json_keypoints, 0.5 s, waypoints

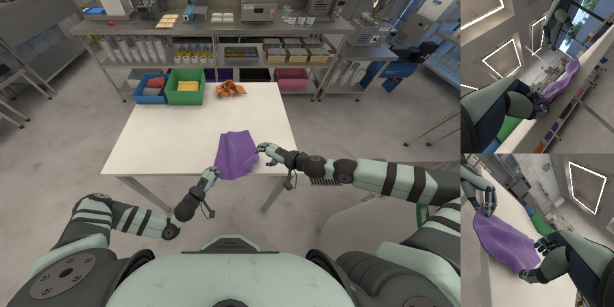R 453 -131 886, 30 30 -90, 64 64 43, 50, tips 12 8 104, 17 71 105, 3 71 105, -11 71 102. L 420 52 814, 66 -36 -66, -58 31 -75, 1, tips 12 -29 106, 18 -44 106, 3 -42 107, -10 -41 102. Base. Head 0 56. Camera 124 -1 1409, 56 0 -83, 0 -100 0
{"right": {"points": [416.9, -167.4, 994.7, 430.6, -153.7, 871.2, 475.4, -108.6, 901.1], "thumb": [12.3, 7.9, 104.3], "index": [17.3, 70.8, 105.4], "middle": [3.1, 70.7, 104.9], "ring": [-10.7, 70.7, 102.5]}, "left": {"points": [341.8, 95.6, 893.1, 414.4, 55.3, 805.8, 426.6, 48.6, 821.6], "thumb": [12.5, -29.1, 105.5], "index": [18.1, -43.9, 106.0], "middle": [2.7, -41.7, 106.8], "ring": [-10.3, -41.0, 102.5]}, "base": [0.0, 0.0, 0.000], "head": [0.000, 0.978]}

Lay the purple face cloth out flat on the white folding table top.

{"right": {"points": [417.0, -167.3, 994.7, 430.7, -153.6, 871.2, 475.4, -108.6, 901.0], "thumb": [12.3, 7.7, 104.3], "index": [17.3, 71.0, 105.4], "middle": [3.2, 70.8, 104.9], "ring": [-10.6, 70.8, 102.4]}, "left": {"points": [339.8, 96.8, 892.3, 412.6, 56.3, 805.3, 424.2, 50.0, 820.3], "thumb": [14.3, -50.5, 97.6], "index": [16.2, -31.5, 100.8], "middle": [4.4, -32.8, 101.8], "ring": [-10.3, -38.9, 102.3]}, "base": [0.1, 0.0, 0.000]}
